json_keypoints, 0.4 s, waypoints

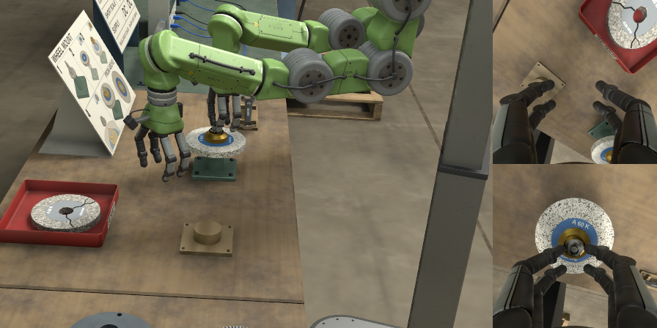R 464 133 130, 0 0 -100, 60 -80 0, 28, tips 18 -22 146, 18 22 147, -18 22 147, -18 -22 146. L 497 442 151, 0 0 -100, 85 -52 0, 61, tips 19 39 146, 18 -39 146, -18 -39 146, -18 39 146. Base. Camera -59 1766 895, 24 -86 -45, -95 -30 6
{"right": {"points": [464.4, 133.2, 250.0, 449.8, 152.4, 130.0, 478.3, 114.0, 129.9], "thumb": [18.4, -22.0, 146.4], "index": [18.4, 21.8, 146.7], "middle": [-18.4, 21.6, 146.5], "ring": [-18.4, -21.6, 146.4]}, "left": {"points": [497.0, 442.4, 271.2, 531.6, 420.7, 151.2, 462.1, 463.2, 151.1], "thumb": [19.0, 38.6, 146.1], "index": [18.4, -38.8, 146.1], "middle": [-18.4, -39.1, 146.4], "ring": [-18.4, 38.6, 146.3]}, "base": [0.0, 0.0, 0.000]}

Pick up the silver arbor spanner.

{"right": {"points": [464.9, 133.2, 250.2, 450.9, 151.2, 130.2, 477.8, 114.9, 130.2], "thumb": [18.4, -20.0, 146.4], "index": [18.4, 18.9, 146.7], "middle": [-18.4, 18.5, 146.5], "ring": [-18.4, -19.6, 146.4]}, "left": {"points": [497.0, 442.4, 271.1, 531.8, 420.7, 151.1, 461.9, 463.4, 151.1], "thumb": [19.0, 38.8, 146.1], "index": [18.4, -39.2, 146.1], "ring": [-18.4, 38.9, 146.3]}}
